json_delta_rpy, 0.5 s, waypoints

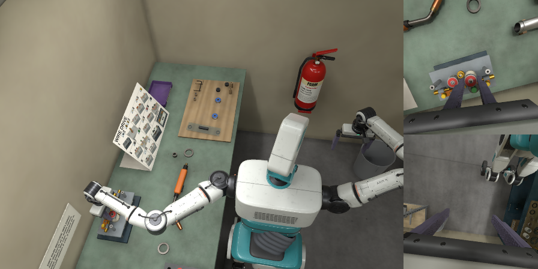R 382 -336 219, 0 0 -100, 0 100 0, 128. L -88 751 132, 0 0 -100, -99 13 0, 38. Base. Camera -568 110 1600, 55 16 -82, 18 -98 -7

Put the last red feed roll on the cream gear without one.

{"right": {"position": {"x": -0.1, "y": -0.2, "z": -0.1}}, "left": {"position": {"x": 0.1, "y": -1.5, "z": -8.4}, "rotation": {"roll": 0.0, "pitch": -0.1, "yaw": 0.0}, "grip": 0.22}, "base": {"forward": 0.2, "left": 0.0, "turn_left": 0.0}}
